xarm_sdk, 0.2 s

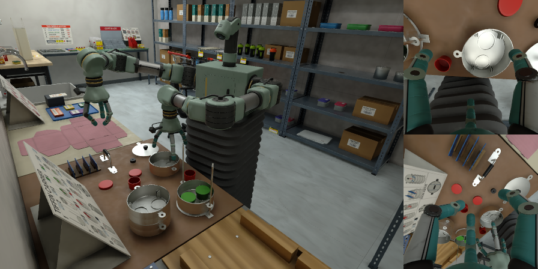R 538 -293 1110, 0 0 -100, -98 19 0, 53, tips 0 -21 146, 55 32 147, -16 10 147. L 350 -80 981, -1 1 -100, 33 -94 -1, 142, tips 0 82 147, 71 -41 147, -71 -41 147. Base. Camera 1037 555 1499, -74 -51 -43, -58 81 4
right.set_servo_cartesian([538.0, -292.9, 1109.7, -179.8, 0.0, -101.2])
right.set_gripper_position(316)
right.move_thumb(0.0, -20.8, 146.3)
right.move_index(54.9, 31.7, 146.5)
right.move_middle(-16.4, 9.7, 146.6)
left.set_servo_cartesian([350.3, -80.4, 981.0, -179.4, 0.6, 19.4])
left.set_gripper_position(850)
left.move_thumb(0.0, 82.0, 146.6)
left.move_index(71.1, -41.1, 146.5)
left.move_middle(-71.1, -41.0, 146.5)
base.move(0.0, 0.0, 0.0)

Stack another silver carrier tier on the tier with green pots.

right.set_servo_cartesian([537.9, -292.7, 1109.7, -179.8, -0.1, -101.2])
right.set_gripper_position(315)
right.move_index(54.7, 31.3, 147.3)
right.move_middle(-16.7, 10.0, 146.4)
left.set_servo_cartesian([349.9, -125.2, 954.8, -179.7, 0.3, 14.9])
